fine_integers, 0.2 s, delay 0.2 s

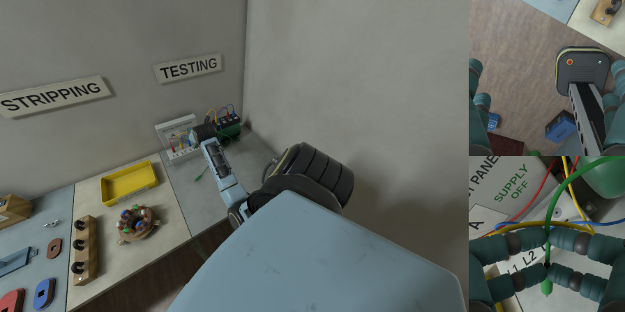R 549 -434 147, 62 -35 -70, -77 -44 -46, 0, tips 19 -7 109, 19 9 109, -19 8 108, -19 -7 108. L 474 309 291, 0 0 -100, 0 -100 0, 112, tips 19 66 131, 19 -66 131, -19 -66 131, -19 66 131. Base. Head -57 49. Camera 96 -64 663, 36 -55 -76, -84 -55 0
54877,-43358,14717,-23238,16185,-11882,0,1856,-713,10902,1857,886,10896,-1857,752,10795,-1857,-748,10805,47404,30920,29100,31398,7,-38,11170,1857,6611,13104,1857,-6610,13103,-1857,-6610,13103,-1857,6615,13101,0,0,0,-9915,8576

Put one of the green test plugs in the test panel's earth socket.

56678,-44918,15228,-24235,12582,-16077,0,1856,-17,10404,1857,-115,10199,-1857,-47,10197,-1857,53,10208,47399,30923,29101,31398,7,-37,11170,1857,6611,13104,1857,-6610,13103,-1857,-6610,13103,-1857,6615,13101,-6,-6,-1,-9913,8577
